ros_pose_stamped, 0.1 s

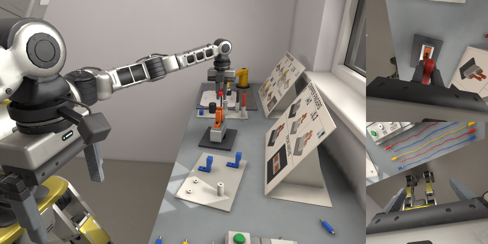R 320 -160 328, 0 0 -100, 0 -100 0, 110. L 394 666 191, 1 0 -100, 100 -3 1, 17. Base. Camera 564 -375 577, -29 85 -43, 95 30 -4
right_pose: {position: {x: 0.3195, y: -0.1597, z: 0.3282}, orientation: {x: -1.000, y: 0.000, z: 0.000, w: 0.000}}
right_gripper: {position: 0.1100}
left_pose: {position: {x: 0.3944, y: 0.6660, z: 0.1907}, orientation: {x: 0.717, y: 0.697, z: 0.002, w: 0.003}}
left_gripper: {position: 0.0174}
base: {forward: 0.0000, left: 0.0000, turn_left: 0.000}

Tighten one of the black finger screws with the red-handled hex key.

right_pose: {position: {x: 0.3198, y: -0.1593, z: 0.3285}, orientation: {x: -1.000, y: 0.000, z: 0.000, w: 0.000}}
left_pose: {position: {x: 0.3946, y: 0.6661, z: 0.1899}, orientation: {x: 0.856, y: 0.516, z: -0.001, w: -0.001}}
left_gripper: {position: 0.0000}
